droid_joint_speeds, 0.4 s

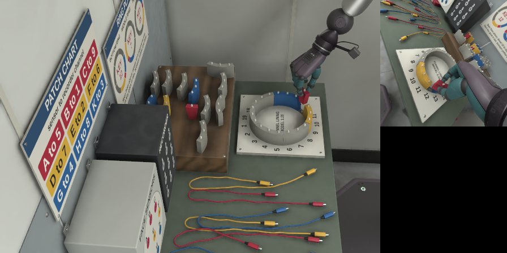R joints 83 48 57 134 -29 5 -50, 376 -74 32, 1 -2 -100, 81 59 0, 3, tips 16 34 124, 16 59 125, 7 45 63, -10 43 56, -22 42 51. Torso joints 704. Base. Camera 522 1101 1064, 13 -69 -71, -99 -12 -7

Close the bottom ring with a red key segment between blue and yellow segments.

[-0.20, 0.16, -0.29, -0.04, -0.07, -0.20, -0.05, 0.99, 0.000, 0.000, 0.000, 0.000, 0.000, 0.000, 0.000, 0.000, 0.000, 0.000, 0.000, 0.000, 0.000, 0.000, 0.000, 0.000, 0.000, 0.000, 0.000]
